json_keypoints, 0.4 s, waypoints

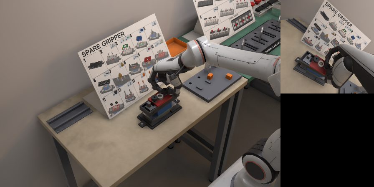R 507 29 93, 1 0 -100, 100 2 1, 4, tips 14 47 155, 35 82 157, 9 64 98, -14 60 88, -31 58 79. Base. Camera -169 690 942, 58 -46 -67, -65 -76 -4
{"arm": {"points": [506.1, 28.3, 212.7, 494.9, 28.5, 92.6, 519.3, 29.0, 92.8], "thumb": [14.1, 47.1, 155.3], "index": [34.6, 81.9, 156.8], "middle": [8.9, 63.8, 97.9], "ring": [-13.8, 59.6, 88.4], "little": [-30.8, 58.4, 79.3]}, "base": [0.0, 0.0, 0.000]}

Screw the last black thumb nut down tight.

{"arm": {"points": [506.0, 29.0, 212.2, 496.9, 29.1, 92.1, 516.9, 29.5, 92.3], "thumb": [26.3, 52.8, 152.2], "index": [26.8, 78.1, 153.6], "middle": [8.9, 63.9, 97.4], "ring": [-13.9, 59.6, 88.6], "little": [-30.0, 58.5, 78.4]}, "base": [0.3, -0.1, 0.000]}
